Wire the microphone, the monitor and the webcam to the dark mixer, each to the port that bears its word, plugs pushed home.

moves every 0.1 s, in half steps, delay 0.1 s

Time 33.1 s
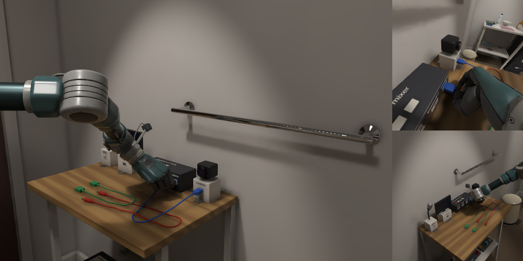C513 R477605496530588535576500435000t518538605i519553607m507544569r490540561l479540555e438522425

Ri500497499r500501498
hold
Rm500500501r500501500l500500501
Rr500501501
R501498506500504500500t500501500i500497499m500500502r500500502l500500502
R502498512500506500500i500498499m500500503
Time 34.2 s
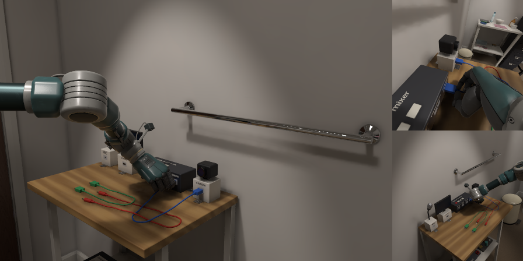C513 R478605497533589532570499429000t517537605i519555607m506544571r490541563l479540556e438523429

R511494524t501503499i501494498m500500499r500500499l500500499
Rt501505498i501492497m500500497r500500497l501501498
hold
R510494522l500500498
R504496511500500500500t502501499i501496499m500500501r500500501l501500500
R500496502t501496501i500503500m500500502r500500502l501499502
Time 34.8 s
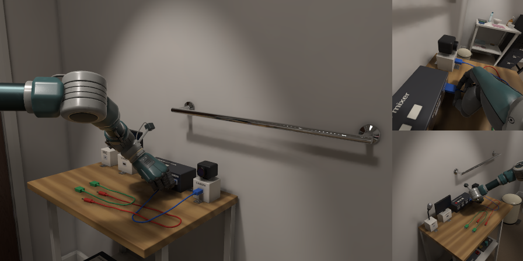C513 R478605497534589532569500427000t517538605i519555607m506544568r490541560l479540555e437523430

R498498500t501493501i499508500l500499504
R498494500t501492502i499508501m500500502r500500502
R491476494t501492502i498508501m500500502r500500502l500500503
R483456485502498500500t502493503i499503501m500500502
R471452475502490500500t501497501m500500502r500500502l500500501e505472452
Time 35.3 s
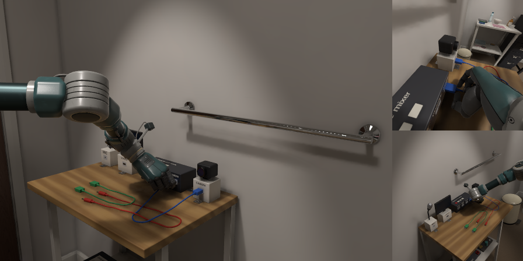C513 R477603497534589532569500428007t517532606i518563608m506544571r490541563l479539558e438522428

R464462470500478500500t500501500i500499500m500500502
R463480478500468498500m500500502r500500502
R468494490500462498500r500499501
R469500498500460500500m500500501
R469498498500458500500i500499500
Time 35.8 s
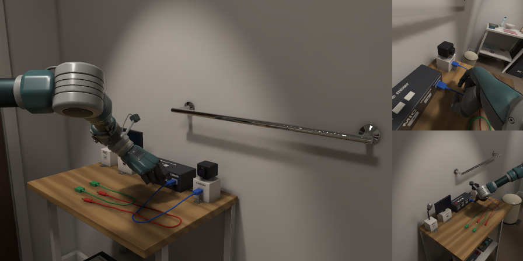C513 R469596491527588539582500443009t518530607i518564608m506543574r490541566l479539559e439517414

R469498498500458500500e497510440
R471498495500460500500e494516444
R471498495500460500500
R471498497500460500500
R469498498500458500500
